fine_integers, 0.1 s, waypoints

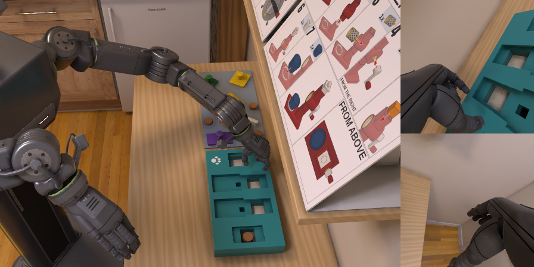R 544 -165 414, 0 0 -100, 100 0 0, 81, tips 13 -10 103, 18 89 104, 3 90 105, -11 90 102, -24 88 86. L 633 332 85, 0 0 -100, -99 -13 0, 27, tips 13 -12 104, 13 -67 105, 5 -37 62, -8 -34 55, -18 -32 50. Base. Camera 857 -400 1093, -32 57 -76, 87 49 0
54398,-16499,41385,-22204,-22206,25,8060,1255,-1035,10329,1774,8899,10427,331,8962,10528,-1054,8990,10218,-2366,8784,8576,63254,33161,8498,23624,-20664,31,2717,1286,-1191,10419,1279,-6672,10521,531,-3664,6209,-798,-3406,5541,-1805,-3249,4980,0,0,0

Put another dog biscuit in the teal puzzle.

54425,-16538,41386,-22216,-22212,17,8060,1252,-1034,10329,1776,8898,10428,330,8961,10529,-1056,8989,10218,-2367,8783,8577,58822,46357,6613,23962,-20267,-79,2742,1296,-1168,10418,1281,-6691,10523,531,-3665,6219,-800,-3319,5494,-1762,-3231,4965,-42,47,3
